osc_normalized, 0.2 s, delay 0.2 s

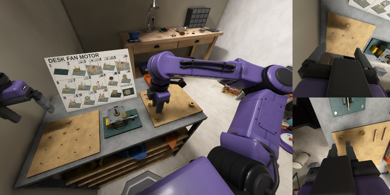R 368 -190 115, 0 0 -100, 100 -7 0, 31. L 478 269 178, 0 0 -100, 0 -100 0, 94. Base. Head -23 46. Camera 124 -32 477, 64 -27 -72, -39 -92 0

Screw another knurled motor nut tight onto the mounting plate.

[0.002, -0.003, -0.006, 0.000, 0.000, 0.000, 0.35, 0.000, 0.000, 0.000, 0.000, 0.000, 0.000, -1.00, 0.000, 0.000, 0.000, 0.000, 0.000]
